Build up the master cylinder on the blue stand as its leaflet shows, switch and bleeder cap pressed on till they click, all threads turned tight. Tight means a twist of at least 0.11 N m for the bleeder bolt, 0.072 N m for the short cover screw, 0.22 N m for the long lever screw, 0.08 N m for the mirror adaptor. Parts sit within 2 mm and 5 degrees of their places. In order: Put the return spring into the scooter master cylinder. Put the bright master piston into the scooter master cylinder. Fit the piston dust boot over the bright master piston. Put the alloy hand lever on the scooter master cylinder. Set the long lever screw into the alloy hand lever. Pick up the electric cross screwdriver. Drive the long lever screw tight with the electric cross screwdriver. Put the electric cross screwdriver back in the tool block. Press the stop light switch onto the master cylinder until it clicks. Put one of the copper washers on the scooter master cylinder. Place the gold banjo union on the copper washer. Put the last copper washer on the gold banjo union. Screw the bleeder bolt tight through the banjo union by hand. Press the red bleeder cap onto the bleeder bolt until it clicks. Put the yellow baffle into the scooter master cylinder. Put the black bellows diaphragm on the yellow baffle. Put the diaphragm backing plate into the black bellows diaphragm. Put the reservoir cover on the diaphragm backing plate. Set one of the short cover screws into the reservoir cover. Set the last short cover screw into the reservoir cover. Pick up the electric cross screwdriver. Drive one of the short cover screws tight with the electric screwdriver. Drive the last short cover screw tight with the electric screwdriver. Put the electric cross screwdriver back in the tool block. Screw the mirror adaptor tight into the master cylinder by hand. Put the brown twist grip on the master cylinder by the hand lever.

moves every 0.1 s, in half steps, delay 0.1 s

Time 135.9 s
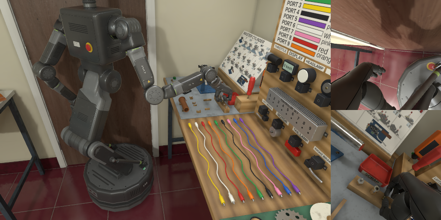C531 R581653521505600501599495515000t517535607i519555609m506544574r490540566l479539560e483623492 L346734570538583459571445455096t515512623i521394624m504394625r487393622l472396602e326612544

Rt501503498i500498498m500500497r500500497l501500497
Rt501505498i501495498r500500497
R499492503m500500497r500500497l501500497
R499480503m500500497r500500497
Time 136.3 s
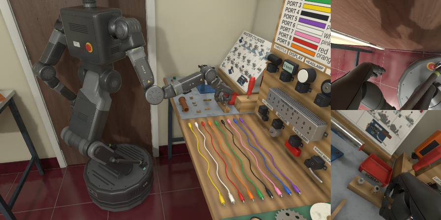C531 R581653521505600501599495515000t518534606i519555608m506544571r490540563l479539557e483623492 L346734570538583459571445455096t515512623i521394624m504394625r487393622l472396602e326612544

R499466503m500500497r500500497l500500498
R500458504m500500497r500500497l500500498
R497450517m500500497l500501498
R492444538m500500497r500501497l500501498
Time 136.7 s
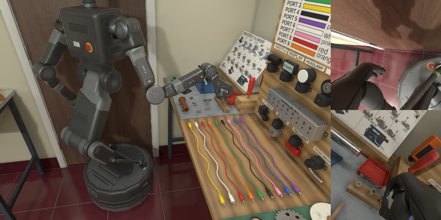C531 R581647521505600501599495515000t518534606i519555608m506544568r490540560l479539555e485623491 L346734570538583459571445455096t515512623i521394624m504394625r487393622l472396602e326612544

R484440562
R479444580m500500497r500501498l500501498
R478452589498500501500
R476460595
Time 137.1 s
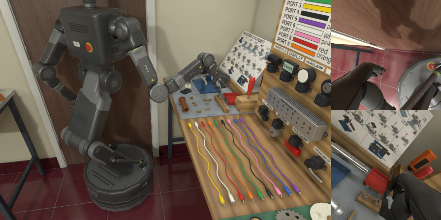C531 R577635535505600500599495515000t518534606i519555608m506544564r490541557l478541552e490622498 L346734570538583459571445455096t515512623i521394624m504394625r487393622l472396602e326612544

R475468597m500501499r499501499l500501499
R473474598
R474478600
R473482603
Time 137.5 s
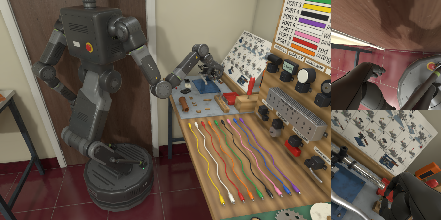C531 R572629554505600500599495515000t518534606i519555608m506545563r490542556l478542551e493623509 L346734570538583459571445455096t515512623i521394624m504394625r487393622l472396602e326612544

R475488602499500503500
R475492602
R478496594
R478500582
